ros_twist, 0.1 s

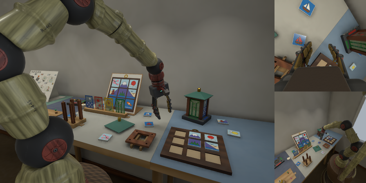R 541 -257 903, 29 -15 -95, 54 -79 29, 66. Base. Camera -219 -323 1210, 93 27 -24, 27 -96 -2

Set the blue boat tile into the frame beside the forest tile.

twist: {linear: {x: 0.117, y: 0.120, z: 0.003}, angular: {x: 0.34, y: 0.17, z: -0.56}}
gripper: {position: 0.066}
cmd_vel: {linear: {x: 0.000, y: 0.000}, angular: {z: 0.00}}
